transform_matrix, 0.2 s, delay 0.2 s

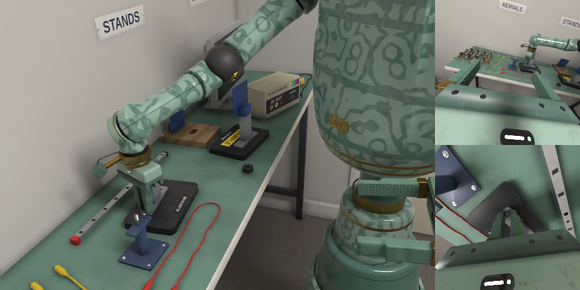R 551 -169 35, 0 1 -100, 41 -91 -1, 14. L 343 292 257, 74 -67 -12, -67 -74 -2, 110. Base. Camera 645 570 567, -32 -82 -47, -92 39 -7
right matrix: 0.912 0.410 -0.004 0.551 0.410 -0.912 0.005 -0.169 -0.002 -0.006 -1.000 0.035; gripper: 0.014
left matrix: 0.077 -0.672 0.737 0.343 -0.096 -0.740 -0.665 0.292 0.992 -0.019 -0.121 0.257; gripper: 0.110
base: 0.000 0.000 0.000

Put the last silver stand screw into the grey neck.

right matrix: 0.634 0.773 -0.004 0.551 0.773 -0.634 0.000 -0.168 -0.003 -0.003 -1.000 0.036
left matrix: 0.077 -0.672 0.737 0.343 -0.096 -0.740 -0.665 0.292 0.992 -0.019 -0.122 0.257
